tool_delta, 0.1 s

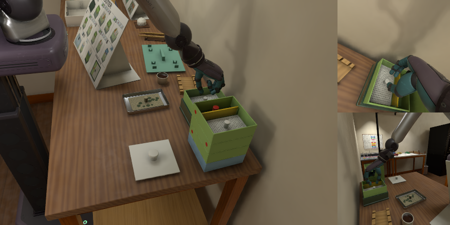R 162 515 698, 3 100 0, 99 -3 13, 22, tips 16 29 124, 23 66 125, 6 66 125, -10 41 66, -21 40 59. Base. Camera 625, 4 67 74, 100 -6 0

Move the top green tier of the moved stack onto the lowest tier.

R494497488501502515491t500504499i500497499m500498500l500500499
